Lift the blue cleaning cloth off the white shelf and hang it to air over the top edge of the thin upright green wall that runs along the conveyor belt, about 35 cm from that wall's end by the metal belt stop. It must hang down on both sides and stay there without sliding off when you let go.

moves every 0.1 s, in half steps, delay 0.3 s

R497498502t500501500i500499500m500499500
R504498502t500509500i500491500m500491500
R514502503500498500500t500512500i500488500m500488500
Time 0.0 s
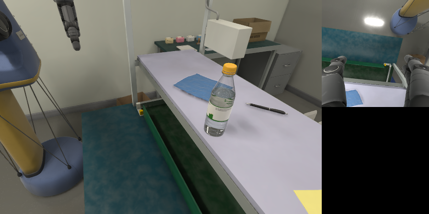C535 R421539418501600500459500591152t500408677i515590678m485590678e322441367

R534508505500496500500t500511500i500489500m500489500
R556514508500496500500t500509499i500490499m500490499
R575518511499494498500t500507500i500489500m500489500
R582520511499492498500t500506500i500489500m500489500
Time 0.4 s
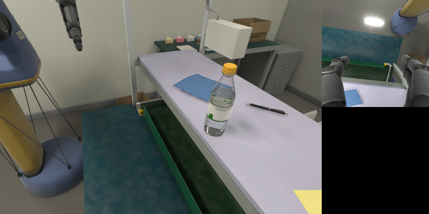C535 R423540419500600500458500591140t500418677i515580679m485580679e324441367

R584520512499492498500t500506500i500489500m500489500
R584520512501494497500t500507500i500489500m500489500
R584520512501494497500t500507500i500489500m500489500
R585520509501492497500t500508500i500489500m500489500
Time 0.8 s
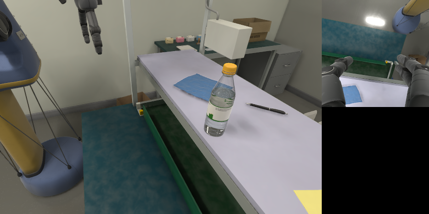C535 R439545421500600500453500588119t500427677i515568678m485568678e338440372

R586520510501492497500t500508500i500489500m500489500
R586522510501492497500t500509500i500488500m500488500e584526526
R584522512499492498500t500509500i500488500m500488500e585536520
R586522510499492498500t500509500i500488500m500488500
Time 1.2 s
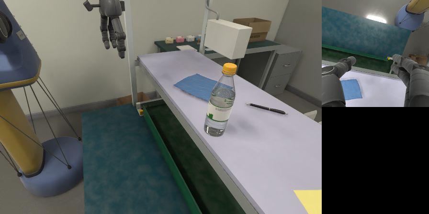C535 R458550423500600500449500586097t500435677i515555678m485555678e354440379

R586520510501492497500t500509500i500488500m500488500
R584518512501492497500t500510500i500488500m500488500
R586518513500492496500t500511500i500488500m500488500e579536536
R584518512498494497500t500512500i500494500m500494500e582546534
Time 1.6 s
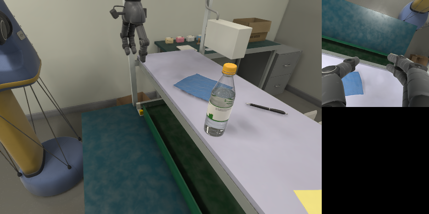C535 R477555425499600500444499583073t500446677i515541678m485541678e371445387

R586520510501494497500t500512500i500495500m500495500
R586520510501492497500t500513500
R584520512501492497500t500502499i500497499m500497499
R586518513499492498500t500508498i500493498m500493498e578552555
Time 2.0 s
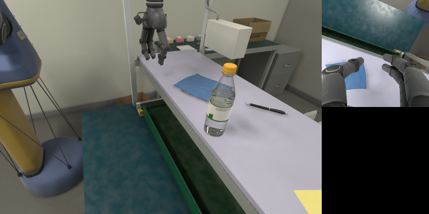C535 R496560428499600500440500580048t500459677i515530678m485530678e387450396

R587518512499492498500t500502499i500499499m500499499e582560557
R586520510501494497500t500511498i500495499m500495499e578556570
R582518511501494497500t500502501i500503501m500503501e570550576
R575514511498492497500t500503500i500498500m500498500e565554575
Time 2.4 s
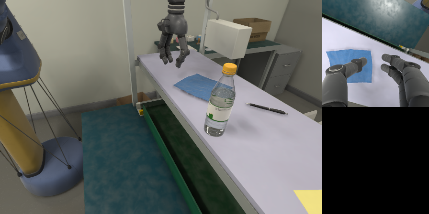C535 R515565430499600500435499576035t500468676i515525677m485525677e402457409

R560510510498494497500t500498501i500504501m500504501e555550563
R540506508501496497500
R519500505501498497500
hold
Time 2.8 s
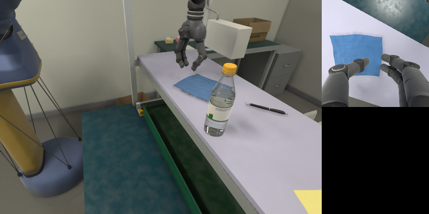C535 R532570432499600500432500573030t500472676i515525677m485525677e416466424

hold
hold
hold
hold
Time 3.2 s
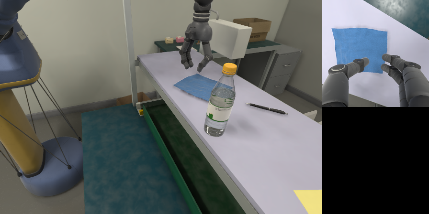C535 R537571432500600500431500572033t500472676i515527678m485527678e420470430

hold
R493494500
hold
hold
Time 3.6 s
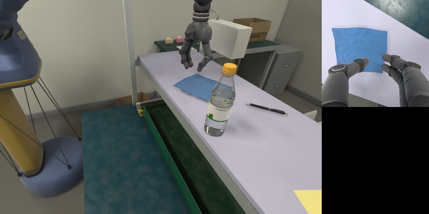C535 R537571433500600500431500572033t500472676i515527678m485527678e420470430

hold
hold
R497508502
R496528500
R496548500
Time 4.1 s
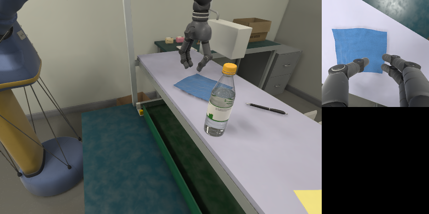C535 R536570432500600500431500572033t500472676i515527678m485527678e420470429

R494558501
R494552501
R494532501500500500500
R497514502
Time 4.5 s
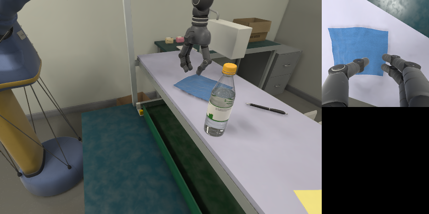C535 R536576433500600500431500572033t500472676i515527678m485527678e420472427

R495504503
R496502500
R496502500
R497502499
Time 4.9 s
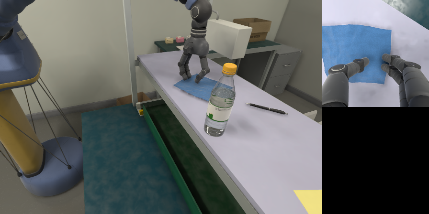C535 R536585433500600500431500572033t500472676i515527678m485527678e422476425

hold
hold
hold
R495498503
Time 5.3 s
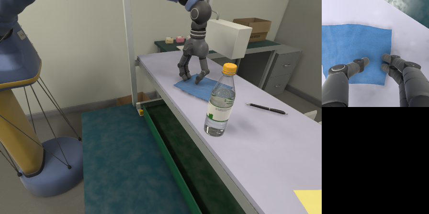C535 R536586433500600500431500572033t500472676i515527678m485527678e422476425

R497500502
R497502502
hold
R496502500
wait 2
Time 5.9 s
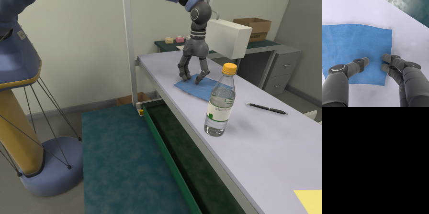C535 R536586433500600500431500572033t500472676i515527678m485527678e422476425

Rt500504500i500496500m500496500
hold
Ri500496500
Rt500504500i500496500m500496500
Rt500504501i500496501m500496501
hold
Rt500504500i500496500m500496500
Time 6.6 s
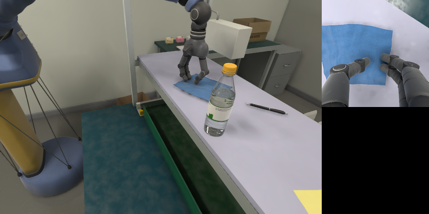C535 R536586433500600500431500572027t500475676i515524678m485524677e422477424

Rt500505500i500495500m500495500
Rt500505500i500495500m500495500
Rt500504500i500495500m500496500
Rt500504500i500495500m500496500
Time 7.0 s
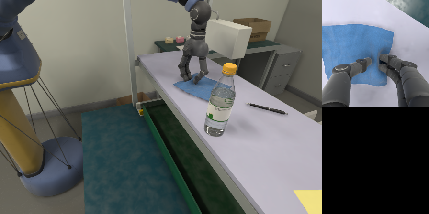C535 R536586433500600500431500572019t500479677i515520678m485520678e422476424

Rt500504500i500495500m500496500
Rt500504500i500495500m500496500
Rt500504500i500495500m500496500
Rt500504500i500495500m500496500
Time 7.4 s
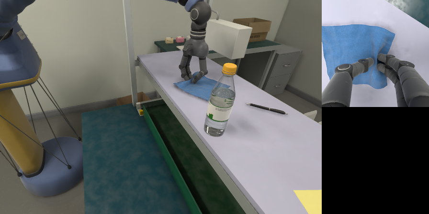C535 R536586433500600500431500572008t500484676i515514678m485515678e422476424

Ri500496500m500496500
Rt500503500i500496500m500496500
Rt500504500i500495500m500496500
Rt500499500m500495500
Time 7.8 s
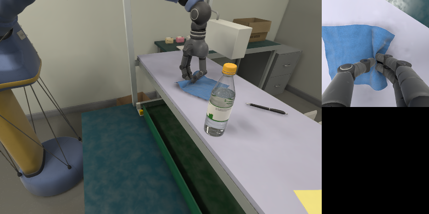C535 R536586433500600500431500572000t500489676i515508678m485510678e422476424

Ri500499500m500495500
Rt500506498i500495498m500496498
Rt500514494i500490495m500492495
Rt500521491i500485493m500487493
Rt500521490i500484492m500486493
hold
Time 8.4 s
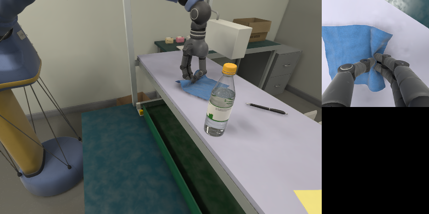C535 R536586433500600500431500572000t500488677i515506679m485506678e422476425

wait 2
R493490497
R489474493
R482448485
R475422478
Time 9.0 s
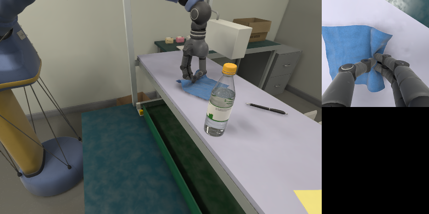C535 R536586433500600500431500572000t500490676i515506678m485506678e422476425

R472404473
R471396471
R470394469
R470396469
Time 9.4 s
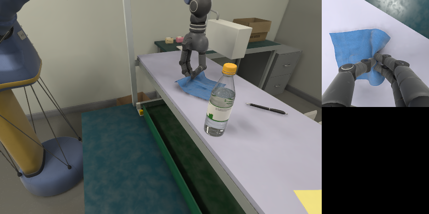C535 R534577429500600500431500572000t500490677i515506678m485506678e418471423

R461402463498502501500
R451410458500502500500
R431438449500502500500
R414468440500502500500e446476432
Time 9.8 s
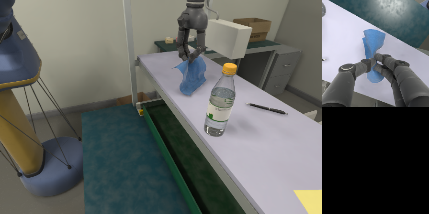C535 R528556423501600500431500572000t500490677i515506678m485506678e410459423

R406488435e442486416
R406496435501502502500
R406502438499504503500
R408512442498504501500
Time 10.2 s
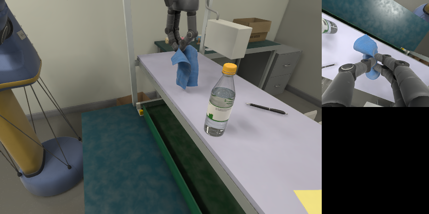C535 R515543412501600500432501573000t500490677i515506678m485506678e397450413

R416532448
R427558453501502502500
R450584468501502502500
R473602483500504500500
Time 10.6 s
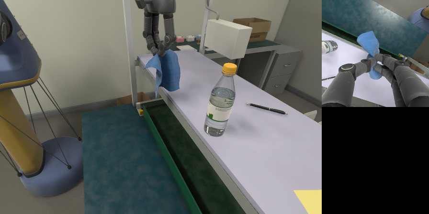C535 R496544398502600500433501574000t500490677i515506678m485506678e381447393

R488608496
R494608501
R495606503500502500500
R496606500
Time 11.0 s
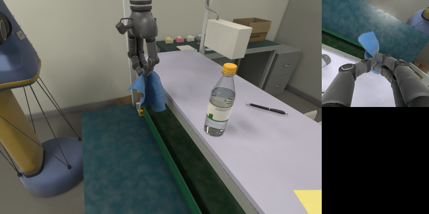C535 R486560391502600501435501576000t500490677i515506678m485506678e374455377

R496606500501502497500
R496606500
R497596502501502497500
R497584502
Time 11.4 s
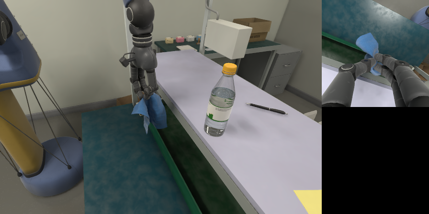C535 R486584390502600501436500577000t500490677i515506678m485506678e378467370

R497560502
R497536502
R498512501
R497500502
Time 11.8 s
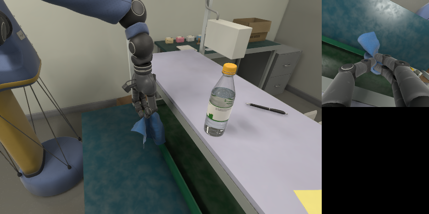C535 R486605390502600501437501578000t500490677i515506678m485506678e382478365

R497496502
hold
hold
hold
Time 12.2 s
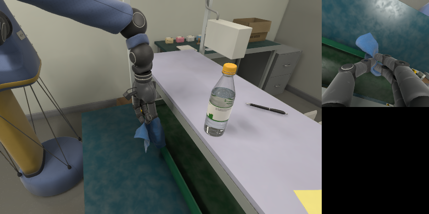C535 R486611390503600501437501578000t500490677i515506678m485506678e383481364

hold
R497494502
hold
hold
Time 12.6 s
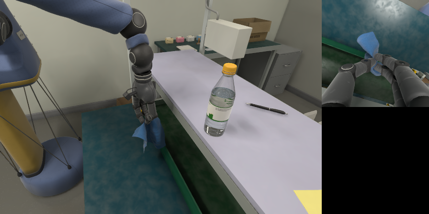C535 R486611390503600501437501578000t500490677i515506678m485506678e383481364

hold
hold
hold
hold
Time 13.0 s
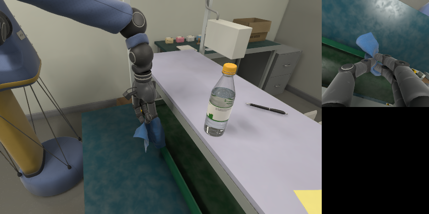C535 R486611391503600501437501578000t500490677i515506678m485506678e383481364

hold
hold
hold
hold
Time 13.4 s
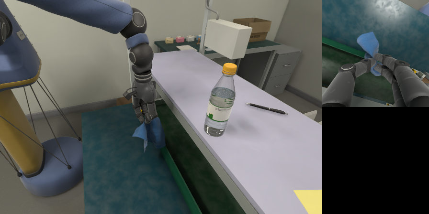C535 R486611391503600501437501578000t500490677i515506678m485506678e383481364

hold
hold
hold
hold
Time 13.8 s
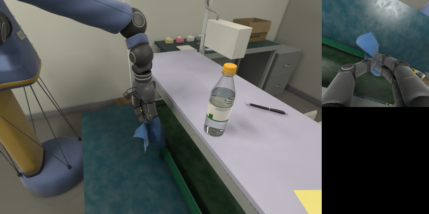C535 R486611391503600501437501578000t500490677i515506678m485506678e383481364

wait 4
R497498502
R499502503499494498500
R499506503499486498500
R501512502499476498500
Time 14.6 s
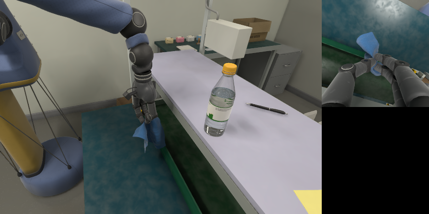C535 R486611391503600501437501578000t500490677i515506678m485506678e383481364

R501518502500468496500
R501520502500464496500
R501522502500464496500
R504522502498464497500
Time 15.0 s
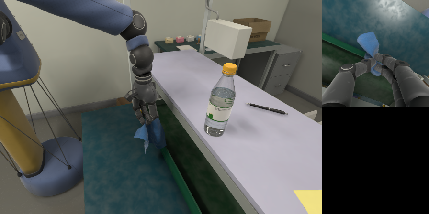C535 R486613391504600501430502571000t500490677i515506678m485506678e384481365

R502522503497462495500
R502520503499462494500
R501520502500464496500
R503522501500464496500
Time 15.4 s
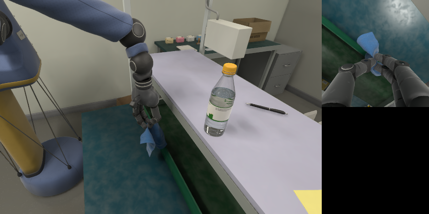C535 R487618391506600501414504550000t500490677i515506678m485506678e385481366

R504522502500462496500
R504522502499462494500
R507520503499464494500
R509522504500468493500
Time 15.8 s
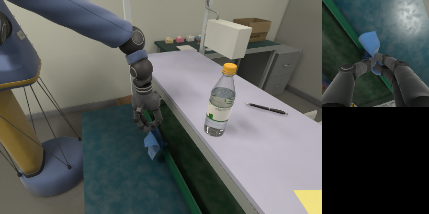C535 R489623391508600502404508525000t500490677i515506678m485506678e387481367

R513526506501472490500
R522536510505482478500
R534544514509492469500
R541546517513500464500
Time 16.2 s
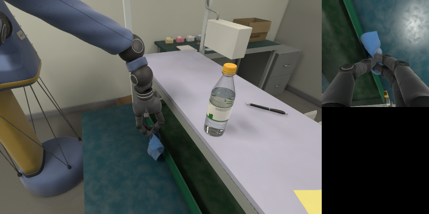C535 R491629392511599504401511499000t500490677i515506678m485506678e389482368

R545544519515500463500
R549540522514500461500
R551536522512500462500
R551536522512502467500
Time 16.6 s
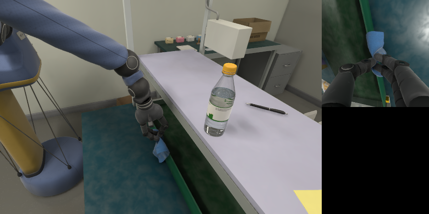C535 R498638395529595511405530492000t500490676i515506678m485506678e385493359

R546536518511502472500
R536528513506500480500
R522518510504500488500
R510506505503502493500
